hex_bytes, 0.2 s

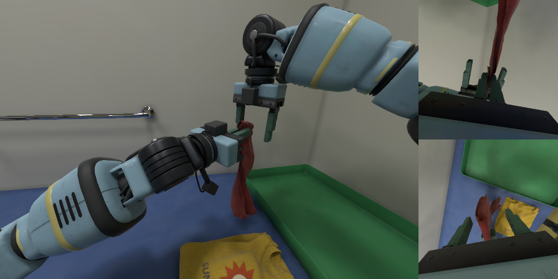R 115 104 381, 0 100 10, 68 7 -73, 74. L 84 98 360, 73 -7 68, -68 -5 73, 7. Base. Head -8 18. Camera 374, 0 31 95, 100 0 0

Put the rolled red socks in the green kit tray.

8438067AB8537BE8092F38078068008027D7857F43800800800800800
